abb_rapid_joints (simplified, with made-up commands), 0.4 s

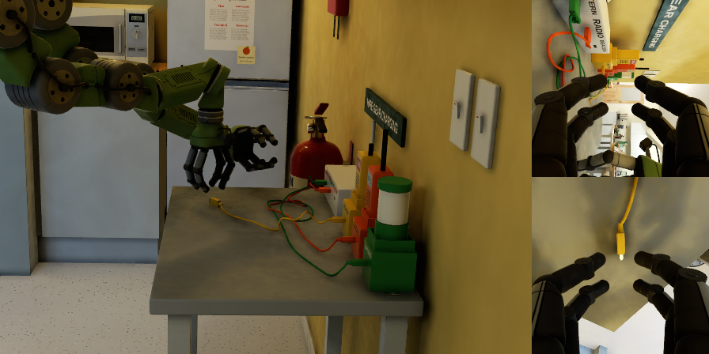R joints -50 40 33 22 38 -115 -129, 458 253 49, 0 0 -100, -80 -60 0, 31, tips 18 -23 146, 18 23 146, -18 23 147, -18 -22 147. L joints 42 29 35 1 127 -120 105, 599 336 109, 56 -83 0, 0 0 100, 29, tips 18 22 146, 18 -22 146, -18 -22 146, -18 22 147. Torso joints 727. Base. Camera 443 -1572 552, 8 96 -26, 100 -7 3
T_ROB_R: MoveAbsJ [-50.1,39.5,32.7,22.0,38.3,-115.4,-128.8], v10, fine, tool0;
T_ROB_R: g_MoveTo 30.5;
T_ROB_R: Set_thumb [18.1,-23.3,146.3];
T_ROB_R: Set_index [18.4,23.3,146.3];
T_ROB_R: Set_middle [-18.4,22.9,146.6];
T_ROB_R: Set_ring [-18.4,-21.8,146.9];
T_ROB_L: MoveAbsJ [42.5,29.0,35.0,1.0,127.4,-120.3,105.4], v10, fine, tool0;
T_ROB_L: g_MoveTo 28.7;
T_ROB_L: Set_thumb [18.0,22.4,146.5];
T_ROB_L: Set_index [18.4,-22.3,146.2];
T_ROB_L: Set_middle [-18.4,-21.9,146.4];
T_ROB_L: Set_ring [-18.4,21.9,146.6];
Set_torso [726.7];
Set_base [0.0,0.0,0.0];

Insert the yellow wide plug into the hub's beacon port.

T_ROB_R: MoveAbsJ [-50.0,39.5,28.6,22.9,35.8,-110.5,-132.1], v80, fine, tool0;
T_ROB_R: g_MoveTo 18.9;
T_ROB_R: Set_thumb [18.1,-16.7,146.3];
T_ROB_R: Set_index [18.4,17.1,146.3];
T_ROB_R: Set_middle [-18.4,15.1,146.7];
T_ROB_R: Set_ring [-18.4,-12.4,146.0];
T_ROB_L: g_MoveTo 28.4;
T_ROB_L: Set_thumb [18.0,22.5,146.5];
T_ROB_L: Set_index [18.4,-22.4,146.1];
T_ROB_L: Set_middle [-18.4,-22.0,146.3];
T_ROB_L: Set_ring [-18.4,22.4,146.5];
